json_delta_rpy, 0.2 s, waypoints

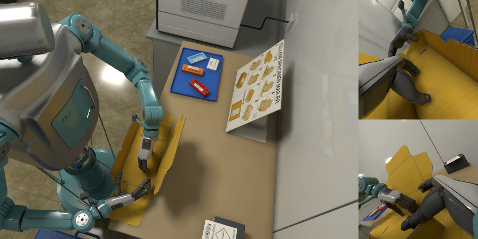R 384 -115 923, 3 98 -18, 99 0 16, 96, tips 16 -10 123, 22 104 124, 4 105 125. L 402 -12 869, 12 0 -99, -2 100 -1, 66, tips 15 -6 124, 21 -87 125, 4 -87 125. Base. Camera 570 -396 1843, -8 54 -84, 96 26 7

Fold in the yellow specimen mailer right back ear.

{"right": {"position": {"x": -0.1, "y": 0.0, "z": -7.9}, "rotation": {"roll": 0.2, "pitch": 1.5, "yaw": 0.3}, "grip": 0.75, "thumb": {"thumb_x": -1.0, "thumb_y": 16.0, "thumb_z": 1.0}, "index": {"index_x": 0.0, "index_y": -14.3, "index_z": 0.5}, "middle": {"middle_x": 0.0, "middle_y": -12.0, "middle_z": 0.0}}, "left": {"position": {"x": 0.9, "y": -0.2, "z": -0.3}, "rotation": {"roll": -0.5, "pitch": -0.2, "yaw": -0.1}, "grip": 0.73, "thumb": {"thumb_x": 0.9, "thumb_y": 2.1, "thumb_z": 0.0}, "index": {"index_x": 0.0, "index_y": -1.8, "index_z": 0.0}, "middle": {"middle_x": 0.0, "middle_y": -2.6, "middle_z": 0.0}}, "base": {"forward": 0.0, "left": 0.9, "turn_left": 0.0}}
